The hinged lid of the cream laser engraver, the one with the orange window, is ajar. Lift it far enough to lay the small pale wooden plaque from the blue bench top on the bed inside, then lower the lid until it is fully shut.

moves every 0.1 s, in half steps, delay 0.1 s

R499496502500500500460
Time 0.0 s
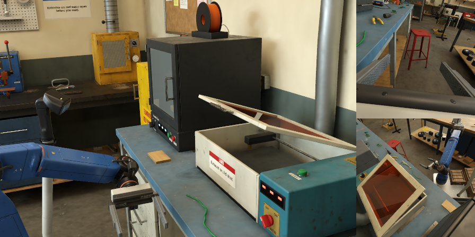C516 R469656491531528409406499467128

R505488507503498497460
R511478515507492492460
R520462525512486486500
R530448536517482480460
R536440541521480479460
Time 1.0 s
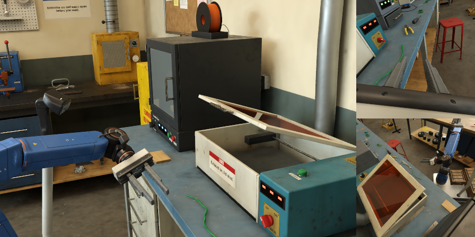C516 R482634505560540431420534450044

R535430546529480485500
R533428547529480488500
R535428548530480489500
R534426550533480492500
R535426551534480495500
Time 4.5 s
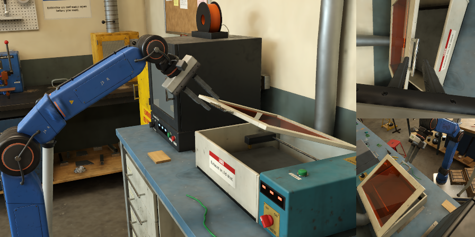C516 R529578555567570525434571476034

R523522510
R513512506
hold
hold
R497496500498500499466
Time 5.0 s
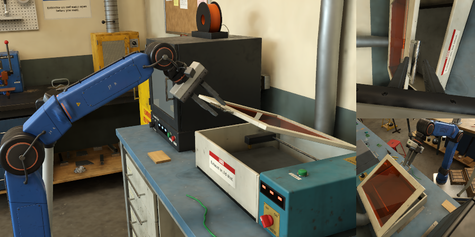C516 R534583556567570525434572476034

hold
hold
hold
hold
hold
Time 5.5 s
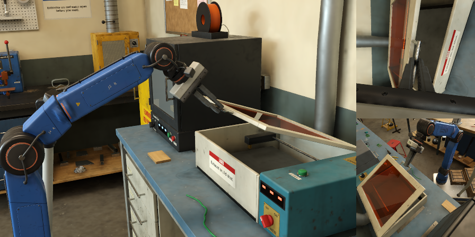C516 R534583556568570524435572476009

hold
R499496502
hold
hold
R505480504501500496500
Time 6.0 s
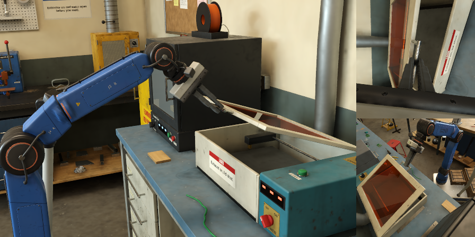C516 R534583556568570524435572476010

R510460506503498490500
R522434511507498482500
R534414516508500478500
R544402519509500474500
R551398523511500472500
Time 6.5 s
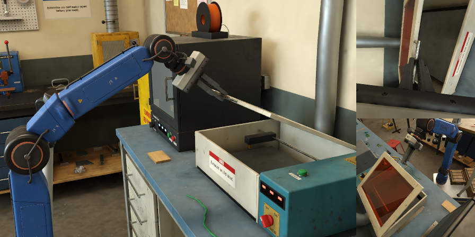C516 R538570558574562527442579479010

R557400525510500469500
R562402527510500469500
R567406529510500469500
R570410529512498471500
R570418529511498472500
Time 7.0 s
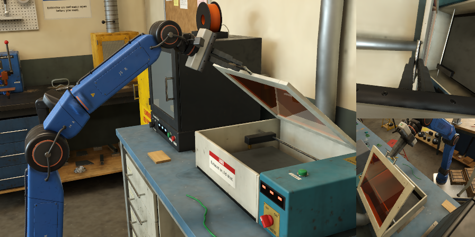C516 R553546563586541531461591486010

R566428528508500475500
R553446522507500480500
R538462517505500485518
R521480510502500491500
R508490507
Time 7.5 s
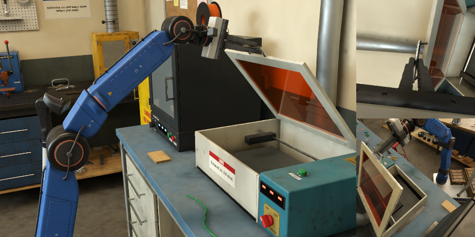C516 R565533568591526533476597491010

R502496504
hold
hold
hold
hold
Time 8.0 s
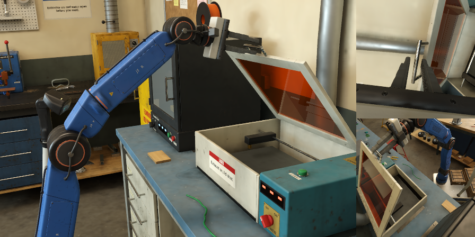C516 R566533568591525533477597491028

hold
hold
hold
R496496499
hold
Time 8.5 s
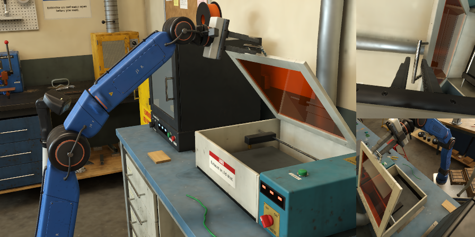C516 R566533568591524533477597491028

hold
R497496500
hold
R493496499
R475492495
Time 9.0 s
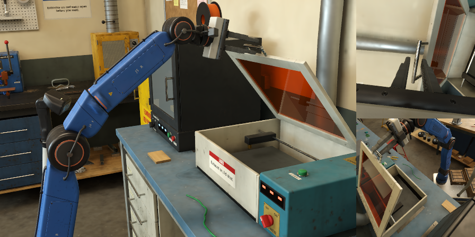C516 R566533568591524533477597491028

R451490490502498501500
R427500493508492507500
R415518504512488513540
R414538521516484519540
R418554535517482523540
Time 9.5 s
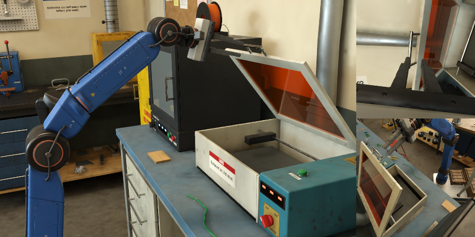C516 R550535568587527540472596496028

R419562542519480527540
R418562543518480528540
R418564543516480530540
R420568544514478530540
R420570544512478532525
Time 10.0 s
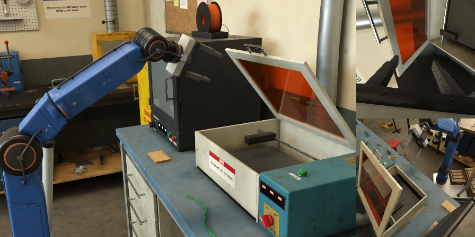C516 R529552578571538559450586505099

R421572546511480533500
R423574547508480533500
R426578550505478534500
R430582551503478534500
R434584552500480534500
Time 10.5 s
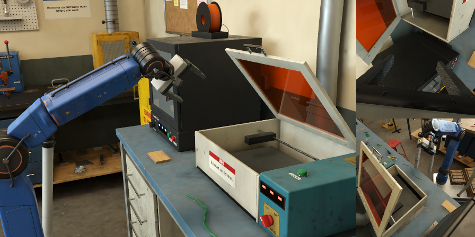C516 R510572590547549574427568501110

R437586552498480533500
R443588554497480534500
R447590555495482533500
R453590555492482530500
R454590553490482531500
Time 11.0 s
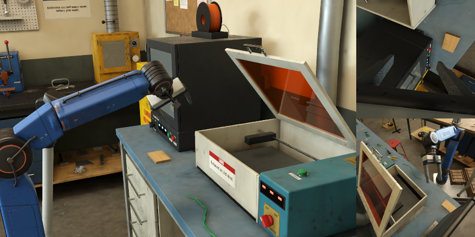C516 R495596604518560578411544487110

R459590554488484529500
R459590554487486528500
R460592553483486525500
R463590552483488523500
R466590552483488523500
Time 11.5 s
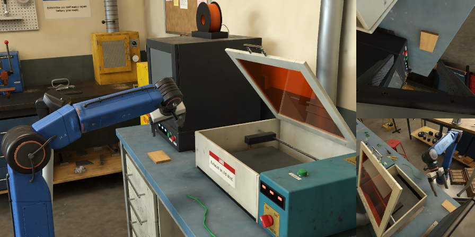C516 R484621618492570571406519471110

R467588551483490520500
R471582549483492517500
R476562540487494510500
R485544529493496505500
R490520515
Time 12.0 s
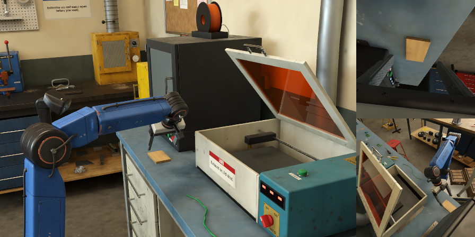C516 R477642631477577560407501463110

hold
R497496500500500500500
hold
R499500502
R494514513
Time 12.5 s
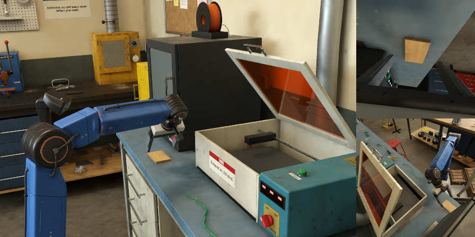C516 R477644632476577560407500463110

R488530529
R483542538
R483546538
R484540534
R488528526
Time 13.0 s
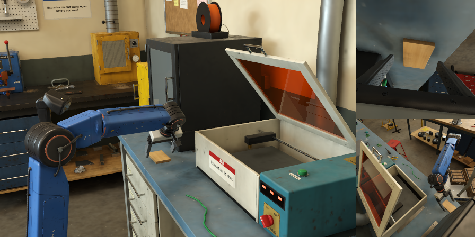C516 R474654640476577560407500463110

R493514515
hold
hold
R498496499500500500460
R497498500500500500460
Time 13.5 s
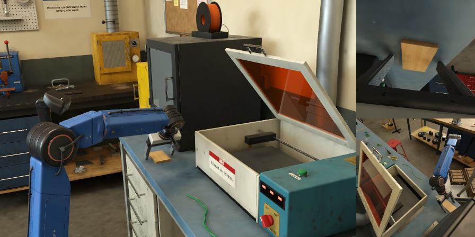C516 R473657643476577560407500463110

R497498500500500500460
hold
hold
R497496500500500500460
R497496500500500500460
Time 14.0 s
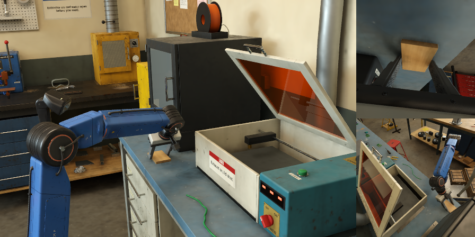C516 R473657643476577560407500463070

R497496500500500500460
R498496499500500500460
hold
hold
hold
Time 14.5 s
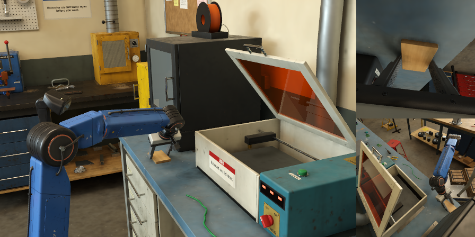C516 R473657643476577560407500463069

hold
hold
R498476499
R502454494500502500500
R510428485500506500500
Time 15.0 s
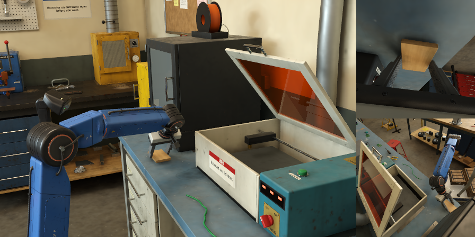C516 R473654643476577560407500463069

R521414476500508500500
R531404464501510498500
R538404456501514498500
R542404451500516500500
R549408450500516500500
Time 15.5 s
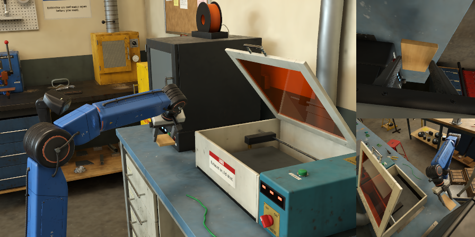C516 R481632634482577562404500472069

R556416448500516500500
R560420446500516500500
R564428444500516500500
R569434441500516500500
R576444439500516497500
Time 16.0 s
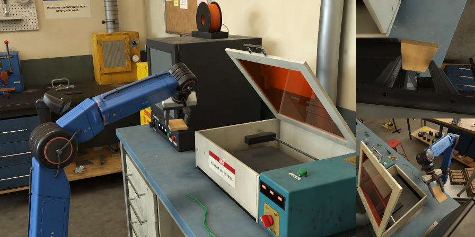C516 R497611619491577564401499486069

R583456437500518497500
R588468438500518500500
R590480438500518500500
R593492438500516500500
R595500439501516498500
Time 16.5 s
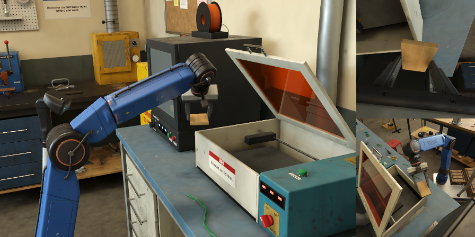C516 R520603602501577564400500502069

R595510442500516500500
R594514443498516499500
R594522443498516499500
R594530446500516497500
R591540449501516498500
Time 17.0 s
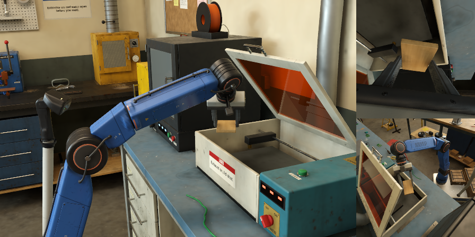C516 R546608586510577563401499516069

R587548454500516500500
R583560458498516499500
R577568466498516499500
R569580475500516497500
R558588484498516499500
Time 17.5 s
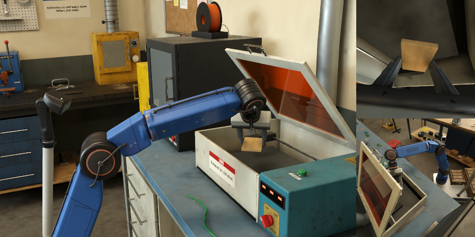C516 R568624575519577561404500529069

R540582490498512499500
R525572492500508500500
R511552496
R503534500
R497514500498502499500
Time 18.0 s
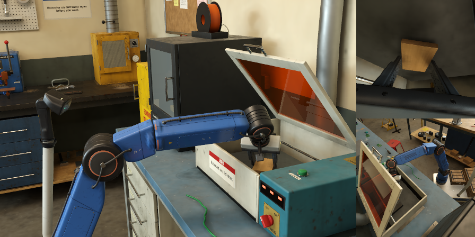C516 R577644573523577560407500537069

hold
hold
hold
hold
hold
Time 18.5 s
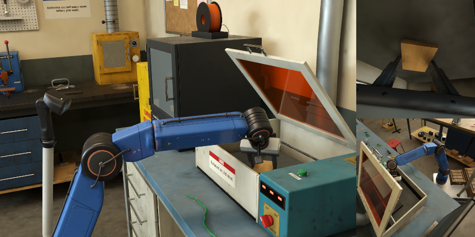C516 R577645573524577559407500537069

R500496500
hold
hold
hold
hold
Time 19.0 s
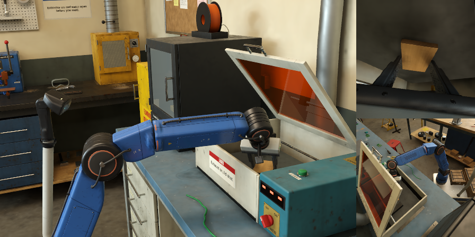C516 R577645573524577559407500537069

R497500500
R497504500
R497496500
hold
hold
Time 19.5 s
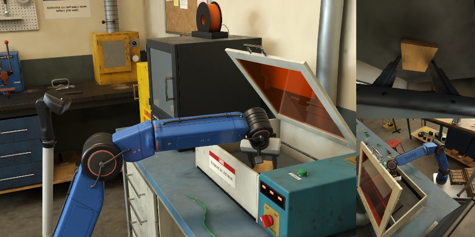C516 R577645573524577560407500537069

R500496500
hold
hold
R497496500500500500525
hold
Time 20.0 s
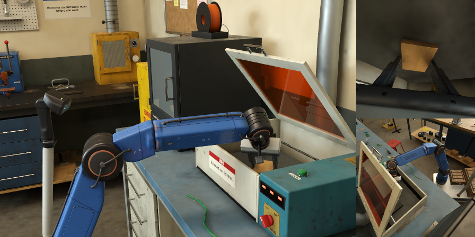C516 R577645573524577559407500537069

hold
R498494499
hold
hold
hold
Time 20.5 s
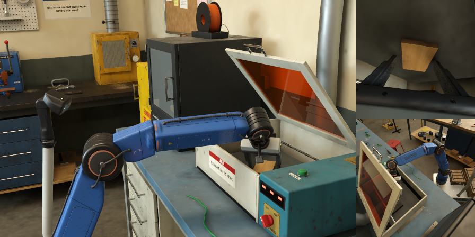C516 R577645573524577560407500537094

R494474495500500497500
R491448489501498496500
R485420490502496486500
R482404493503494479460
R477388496502492470460
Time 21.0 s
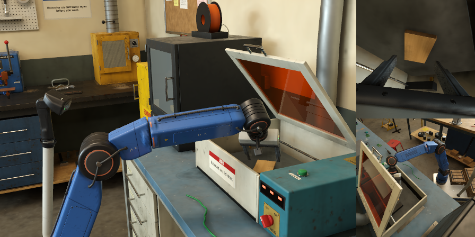C516 R575633572528574561407506536094

R477388496502492467460
R473386495499494465460
R471390494497496463472
R470390492496496462500
R467392490494496464500
